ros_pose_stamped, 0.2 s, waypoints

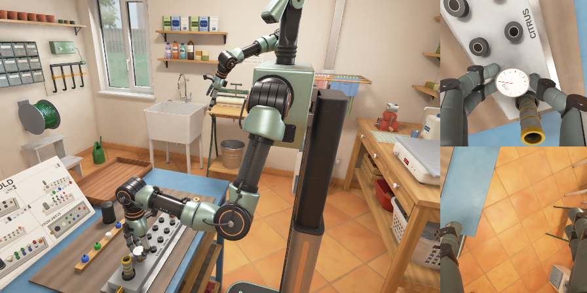R 433 -369 444, 41 -15 -90, 32 -90 29, 126, tips 0 -75 146, 12 74 147, -12 74 147. L 434 357 85, 0 0 -100, -90 43 0, 33, tips 0 26 145, 12 -24 146, -12 -25 146. Base. Camera 14 901 745, 25 -89 -39, -96 -28 3
right_pose: {position: {x: 0.4327, y: -0.3689, z: 0.4439}, orientation: {x: 0.956, y: 0.192, z: 0.190, w: 0.116}}
right_gripper: {position: 0.1261}
right_thumb: {thumb_x: 0.0000, thumb_y: -0.0749, thumb_z: 0.1456}
right_index: {index_x: 0.0115, index_y: 0.0736, index_z: 0.1467}
right_middle: {middle_x: -0.0115, middle_y: 0.0736, middle_z: 0.1467}
left_pose: {position: {x: 0.4339, y: 0.3567, z: 0.0850}, orientation: {x: 0.535, y: -0.845, z: 0.000, w: 0.003}}
left_gripper: {position: 0.0333}
left_thumb: {thumb_x: 0.0000, thumb_y: 0.0256, thumb_z: 0.1451}
left_index: {index_x: 0.0115, index_y: -0.0243, index_z: 0.1464}
left_middle: {middle_x: -0.0115, middle_y: -0.0252, middle_z: 0.1464}
base: {forward: 0.0000, left: 0.0000, turn_left: 0.000}

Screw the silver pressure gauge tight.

right_pose: {position: {x: 0.4330, y: -0.3688, z: 0.4438}, orientation: {x: 0.956, y: 0.192, z: 0.190, w: 0.116}}
left_pose: {position: {x: 0.4354, y: 0.3571, z: 0.0853}, orientation: {x: 0.307, y: -0.952, z: 0.003, w: 0.002}}
left_gripper: {position: 0.0186}
left_thumb: {thumb_x: 0.0000, thumb_y: 0.0090, thumb_z: 0.1397}
left_index: {index_x: 0.0115, index_y: -0.0119, index_z: 0.1421}
left_middle: {middle_x: -0.0115, middle_y: -0.0118, middle_z: 0.1427}
base: {forward: 0.0001, left: 0.0000, turn_left: 0.000}
